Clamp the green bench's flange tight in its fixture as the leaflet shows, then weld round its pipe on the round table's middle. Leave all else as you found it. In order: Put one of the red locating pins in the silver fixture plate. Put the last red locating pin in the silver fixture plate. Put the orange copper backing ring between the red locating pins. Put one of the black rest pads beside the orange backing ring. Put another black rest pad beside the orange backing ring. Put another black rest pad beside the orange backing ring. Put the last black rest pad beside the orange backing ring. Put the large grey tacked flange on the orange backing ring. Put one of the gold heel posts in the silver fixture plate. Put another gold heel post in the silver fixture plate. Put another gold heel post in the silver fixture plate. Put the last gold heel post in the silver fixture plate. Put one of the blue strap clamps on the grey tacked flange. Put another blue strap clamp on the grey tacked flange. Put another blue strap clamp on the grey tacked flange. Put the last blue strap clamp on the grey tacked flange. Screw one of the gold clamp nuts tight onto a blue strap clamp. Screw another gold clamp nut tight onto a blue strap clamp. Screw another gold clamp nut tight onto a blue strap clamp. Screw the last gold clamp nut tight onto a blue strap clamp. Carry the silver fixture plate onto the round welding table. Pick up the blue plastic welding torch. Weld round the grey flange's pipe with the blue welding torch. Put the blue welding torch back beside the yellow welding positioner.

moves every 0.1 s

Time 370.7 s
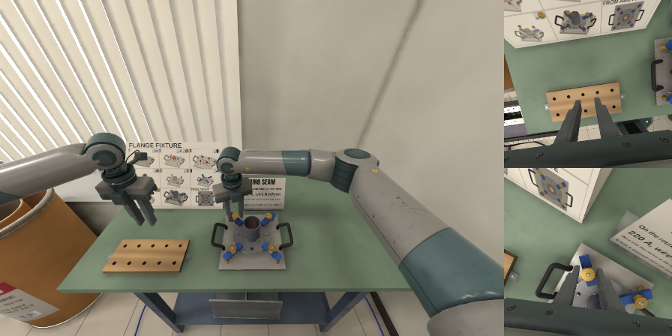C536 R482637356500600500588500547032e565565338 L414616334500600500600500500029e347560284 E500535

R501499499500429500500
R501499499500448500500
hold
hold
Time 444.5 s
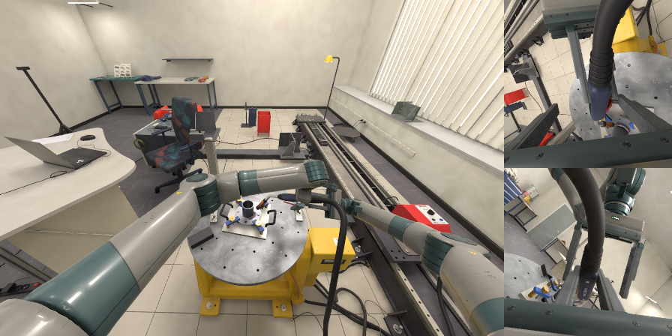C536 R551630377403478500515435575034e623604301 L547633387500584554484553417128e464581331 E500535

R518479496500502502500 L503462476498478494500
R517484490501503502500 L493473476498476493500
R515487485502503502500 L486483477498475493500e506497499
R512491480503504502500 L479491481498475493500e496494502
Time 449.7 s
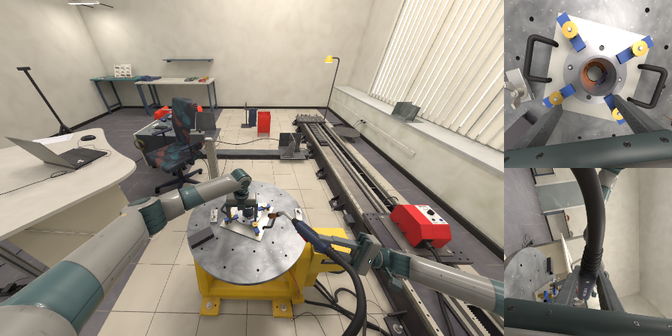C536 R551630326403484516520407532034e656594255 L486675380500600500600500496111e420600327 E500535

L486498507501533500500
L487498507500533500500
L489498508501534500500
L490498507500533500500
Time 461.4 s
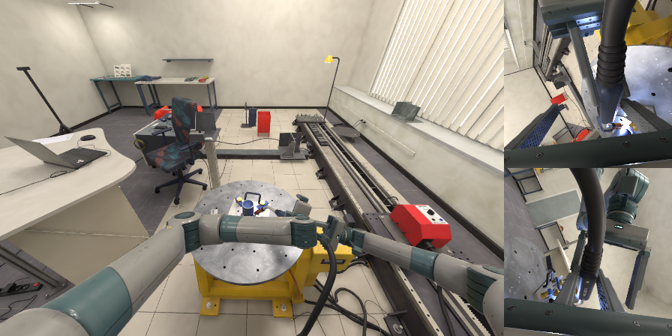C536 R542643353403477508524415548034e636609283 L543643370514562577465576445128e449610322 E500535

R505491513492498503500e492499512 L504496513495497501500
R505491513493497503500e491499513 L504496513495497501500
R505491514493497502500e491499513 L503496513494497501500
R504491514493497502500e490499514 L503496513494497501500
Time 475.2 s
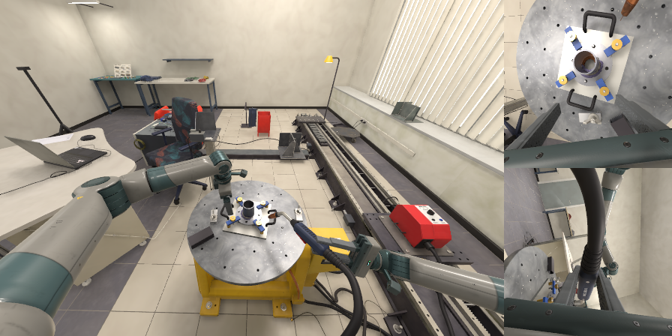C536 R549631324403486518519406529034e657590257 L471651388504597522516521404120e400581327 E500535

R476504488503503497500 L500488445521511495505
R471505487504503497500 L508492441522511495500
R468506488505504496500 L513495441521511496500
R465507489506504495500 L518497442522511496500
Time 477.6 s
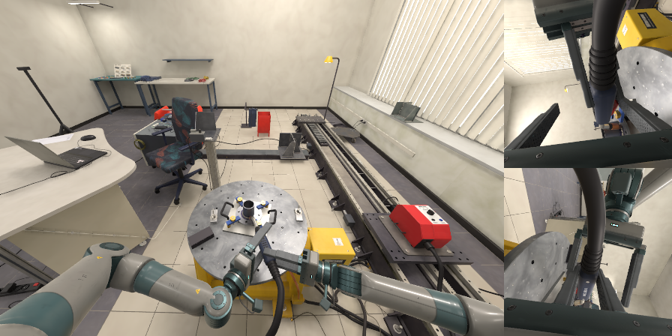C536 R510651327407511534492401509034e642616264 L513646341554515583494599487125e395622304 E500535

hold
hold
L498494500
R499498499500500502500 L498489500
R503498500499499504500 L502489501500499502500
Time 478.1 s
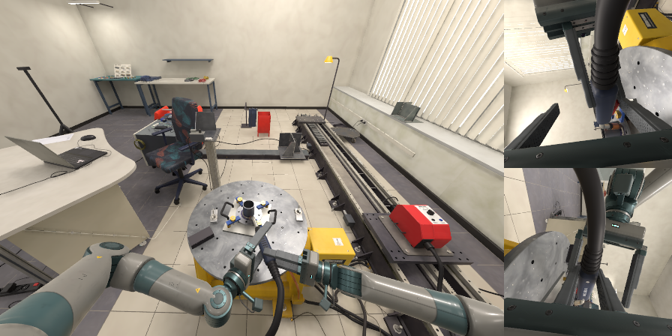C536 R510651327407510534492401508034e642616264 L513645342554515583494599486125e395621304 E500535

R507498500498498505500 L507493502500498504500
R512498501497498506500 L512497503499497505500
R514498502497498507500 L514499504499497505500
R514498503497498507500 L514499505499497505500
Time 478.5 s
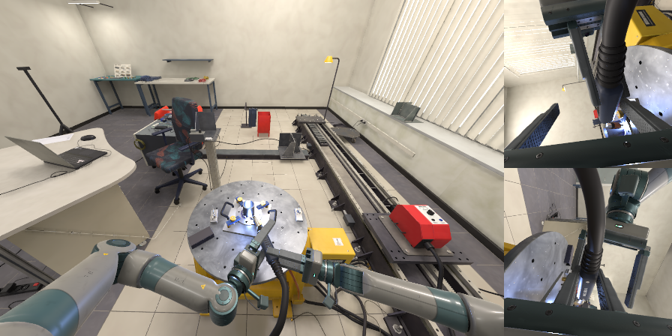C536 R513651328405506532496400509034e643614264 L516644343551518584489598485125e400622306 E500535

R513498503497497507500 L513499505499497505500e523499512
R512497504497497506500 L513499505498497505500
R512497504497497506500 L513499505498497505500
R512496505497498506500e502491509 L513500506498497505500
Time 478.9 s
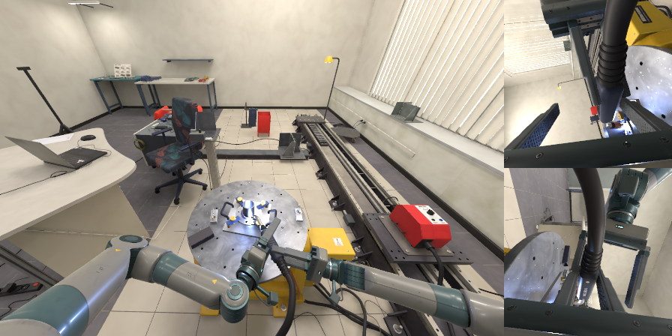C536 R517651329404501528502401511034e644612265 L520644345547523585484597483125e408622310 E500535

R512496505496498507500e501492509 L513500505498497505500
R512495505496497507500e500493509 L512499506497497505500
R512496506496497507500e499497507 L512499506497497504500
R512495506496497506500e499497507 L512498507497497504500
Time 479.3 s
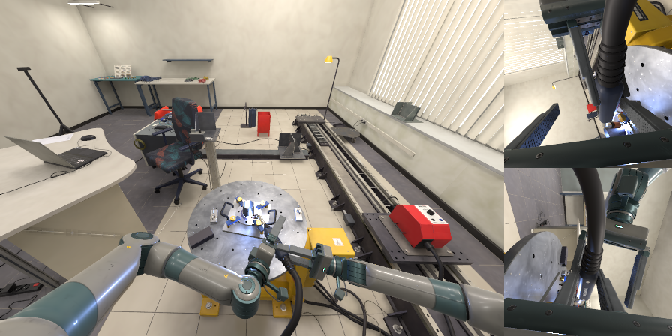C536 R522651331403496525507401514034e644610268 L524645347542528586479596479125e415621313 E500535

R511496506496498506500e499498506 L512499507497497504500
R511495507496498506500e499498506 L512498507497497505500
R511495507495497506500e498499507 L511498507497497504500
R510494508495497506500e497499507 L511498508497498504500
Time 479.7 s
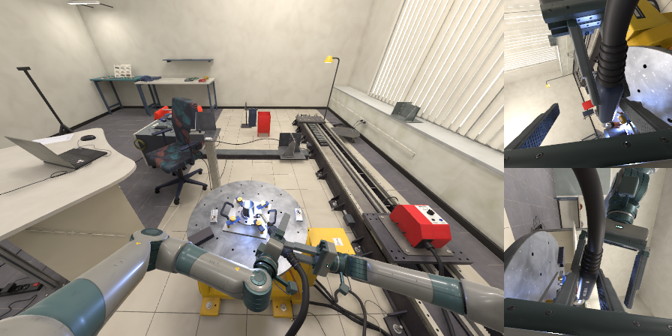C536 R526650333403492522512402518034e644609270 L528645349538533586475593475125e422620315 E500535

R510494508495497506500e497499507 L510498508496497504500
R510494508495498506500e497499507 L510497509496497504500
R510494508495497506500e497500507 L510498508496497504500
R510494509495497505500e496500508 L510498509496497504500
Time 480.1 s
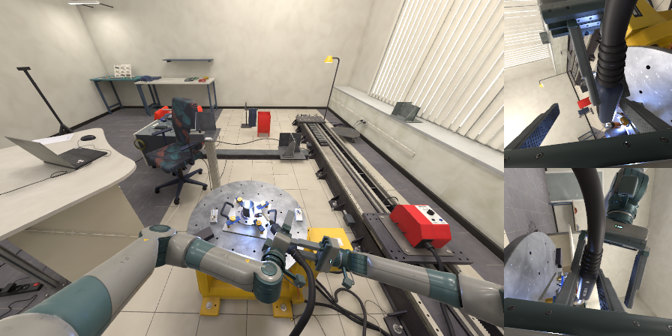C536 R529649336403488519516404522034e643608272 L532644352533539586471591470125e428619317 E500535

R509493509495497505500e496500508 L510498509496497504500
R509494509494498505500e496500508 L509498510496497504500
R509494509494498505500e496500508 L509497509495497503500
R509493510494497505500e495501509 L509497510495497503500
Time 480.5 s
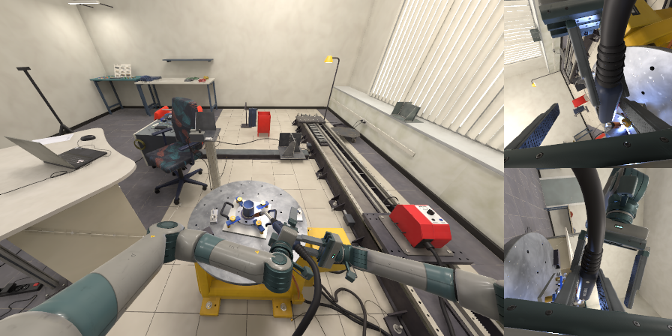C536 R533648339403485517519406527034e642607274 L535644356528544585468588465125e434617319 E500535

R509493510494497505500e494501509 L509497510495497503500
R508493511494497505500e494501509 L508497510495497503500
R508493510494498505500e494501509 L508497510495497503500
R508493511494498505500e494501510 L508497510495497503500
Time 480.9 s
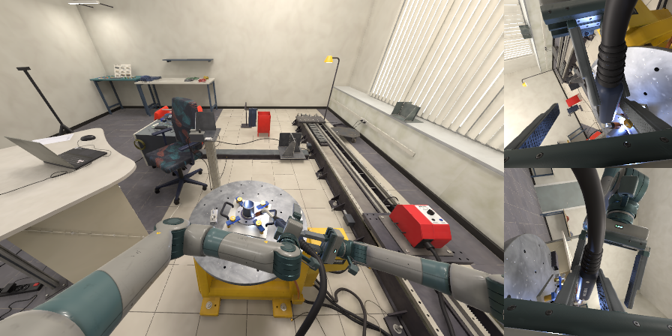C536 R536646343403482514522408533034e641607277 L538644359524550583466585459125e439615320 E500535

R508493511494498504500e494500510 L508496511495497503500
R507493511494497504500e494500509 L507497511495497502500
R507492512494497504500e493501510 L506497511495497502500
R507492512493497504500e493501510 L506497511495497502500
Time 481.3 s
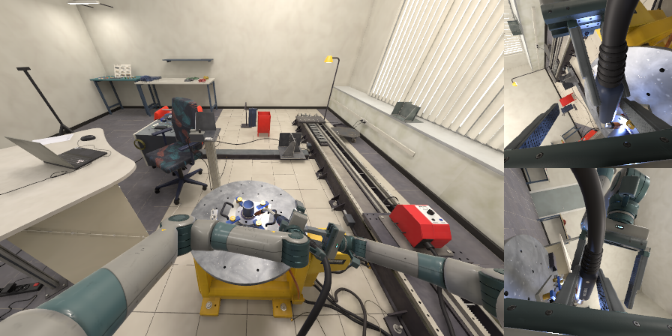C536 R539645346403479512524411539034e639607280 L540644363519555581465581453125e444612322 E500535

R507492512493497504500e493501510 L506496511495498502500
R507492512493498504500e493500510 L506496512495497502500
R506492512493498503500e493500511 L505497512495497502500
R506492512493498503500e493500511 L505496512495497502500
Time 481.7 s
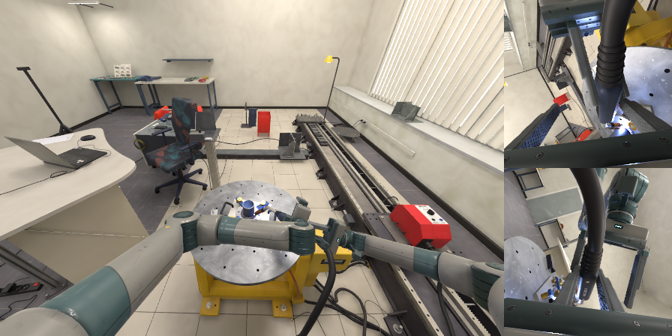C536 R542643350403477510525414545034e637606283 L542643367515560578464577448125e448610323 E500535

R505492512493497503500e492500511 L505496512495497501500
R505492513493497503500e491500512 L504496512494497501500
R505492513493497503500e491500512 L504496513494497501500
R504491513493497503500e491500512 L504496513494497501500
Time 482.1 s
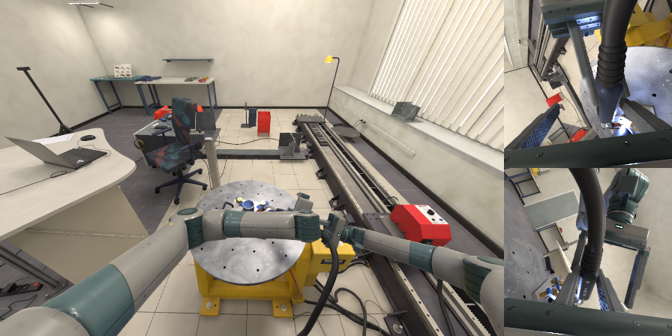C536 R544642355403476508525417551034e635606287 L544642371512565575465573442125e452608324 E500535

R504491514493497502500e491500512 L504496513495497501500
R504491514493497502500e490500512 L503496513495497501500
R504491514493497502500e490499512 L503496512495497500500
R503491514493498502500e490499513 L502496513494497500500
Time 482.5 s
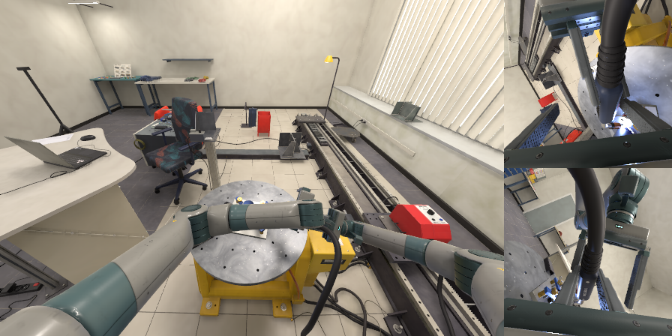C536 R546640359403475506524421556034e633605290 L545642376508570571466569436125e455605325 E500535

R502491514492498502500e490499513 L502496513494497500500
R502491514492498502500e489499513 L502495513494497500500
R502491514492497501500e488499514 L501495513494497500500
R502490515493497501500e488498513 L500495513495497500500
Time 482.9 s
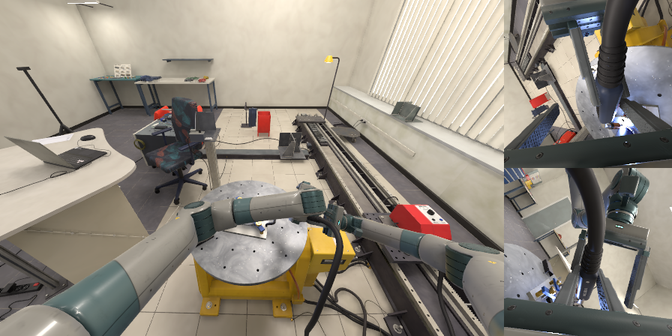C536 R547638364403475505523425562034e630604294 L546641381506574567468564431125e459602325 E500535

R501491515492497501500e487499514 L500496514495497499500
R501491515492497501500e487499514 L500496514495497499500
R500490515492497501500e486499514 L500495514494497499500
R499490514493497500500e486499515 L499494514494497499500
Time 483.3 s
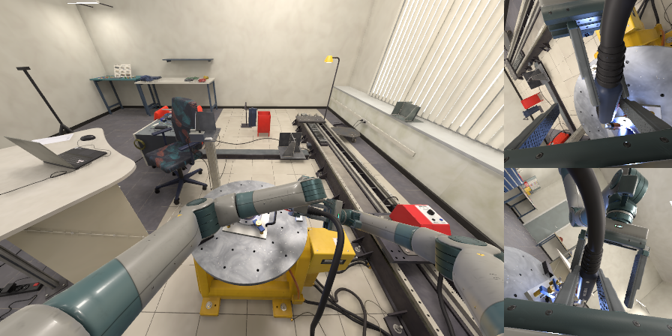C536 R548636369403476503520429568034e627603298 L547640385504578562471560426125e461599326 E500535

R499490515493497500500e485498514 L498495514494497499500
R499490515493498500500e485498515 L498495513495497499500
R498491514492498500500e485499515 L498496512495497499500
R499492510e489499511 L497499504
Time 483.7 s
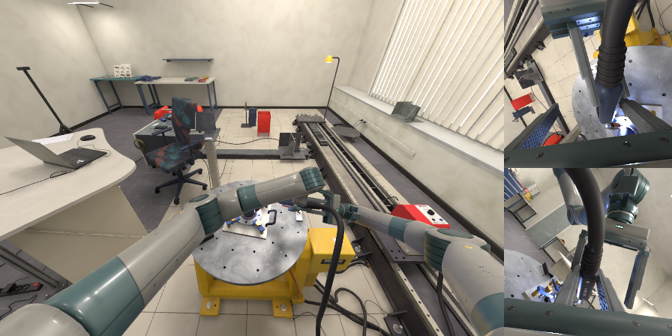C536 R548635374403477501517433572034e623602303 L546639390502582557474555421125e464596326 E500535

R498494505e492501507 L497503497
Re495502504 L497504493
L498503494
hold
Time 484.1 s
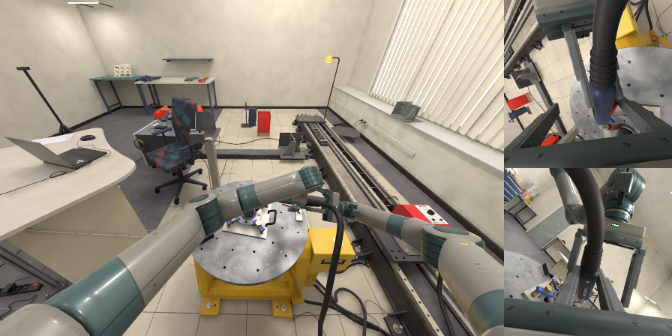C536 R548634375403477501516435574034e622602304 L546640389502583555475554420125e464597326 E500535

L498500498
R499496499498500501500
hold
hold
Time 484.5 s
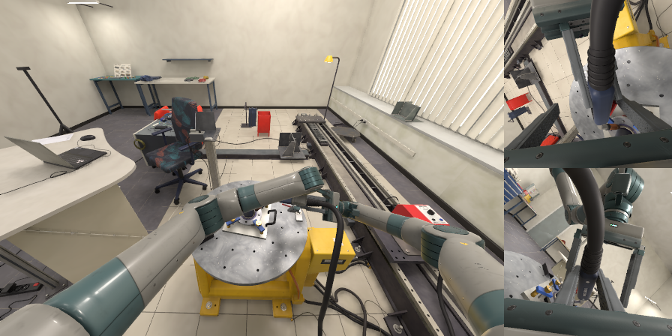C536 R548634375403477500516435574034e622601304 L546641389502583555475554420125e463597326 E500535

hold
hold
hold
R501493500 L502490495500498499500
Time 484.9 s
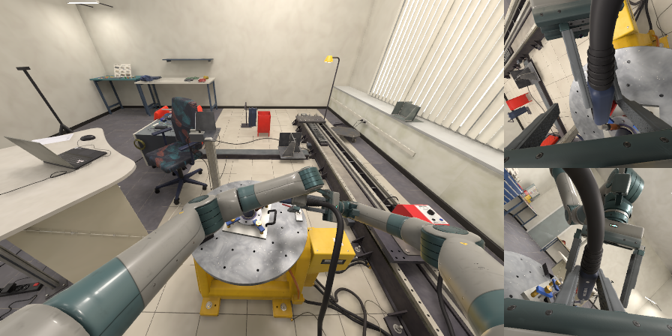C536 R548634375403477500516434574034e622601304 L546641389502583555475554420125e463597326 E500535

R505489501 L504481492499495498500
R511482502 L508466487498490497500
R516477502 L510457483497485496500
R518476500499501501500 L508456478497481495500e526477500
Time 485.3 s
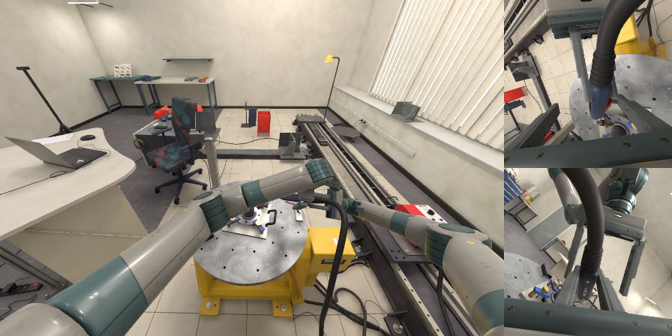C536 R552629376403477500515434574034e624599304 L548631386499584554486553416125e468594326 E500535

R519479496500502502500 L502463476498478494500e519474503
R517483490501503502500 L493473476498476493500e507474506
R514487485502503502500 L486482478499475492500e498477508
R512491481503504502500 L480490480498475492500e491479509
